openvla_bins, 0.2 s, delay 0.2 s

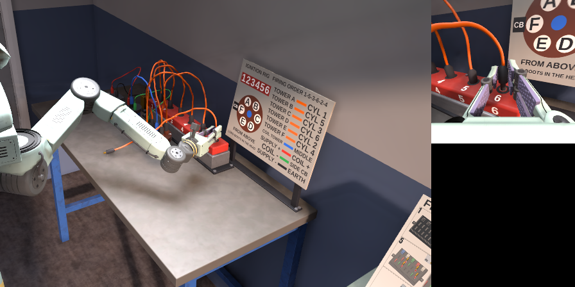R -5 -46 1632, 55 -40 74, 83 32 -45, 18. Base. Camera 909, 7 -87 -50

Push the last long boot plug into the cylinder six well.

128 135 132 128 128 128 1 128 128 128
